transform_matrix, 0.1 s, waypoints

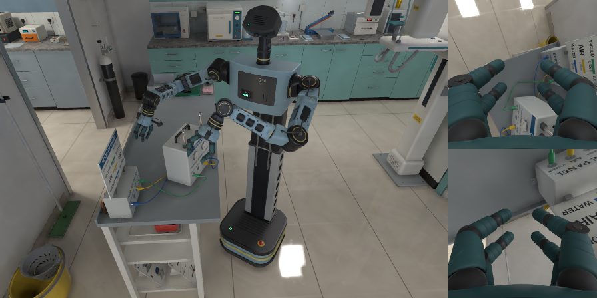R 428 -505 1103, 31 -22 -93, 93 27 25, 26, tips 19 -21 131, 19 21 131, -19 20 131, -19 -20 131. L 550 -51 1244, 50 -30 -82, 20 -87 44, 45, tips 19 31 131, 19 -31 131, -19 -31 131, -19 30 132. Base. Camera 1249 495 1928, -69 -41 -60, -51 86 -1
right matrix: -0.199 0.929 0.311 0.428 0.937 0.273 -0.218 -0.505 -0.287 0.248 -0.925 1.103; gripper: 0.026; thumb: 0.019 -0.021 0.131; index: 0.019 0.021 0.131; middle: -0.019 0.020 0.131; ring: -0.019 -0.020 0.131
left matrix: 0.845 0.202 0.495 0.550 0.383 -0.875 -0.297 -0.051 0.373 0.441 -0.816 1.244; gripper: 0.045; thumb: 0.019 0.031 0.131; index: 0.019 -0.031 0.131; middle: -0.019 -0.031 0.131; ring: -0.019 0.030 0.132
base: 0.000 0.000 0.000

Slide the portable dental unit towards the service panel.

right matrix: -0.192 0.932 0.307 0.427 0.938 0.266 -0.222 -0.505 -0.289 0.245 -0.926 1.103; gripper: 0.027; ring: -0.019 -0.021 0.131
left matrix: 0.846 0.193 0.497 0.550 0.374 -0.879 -0.295 -0.051 0.380 0.436 -0.816 1.245
base: 0.017 0.026 -0.243
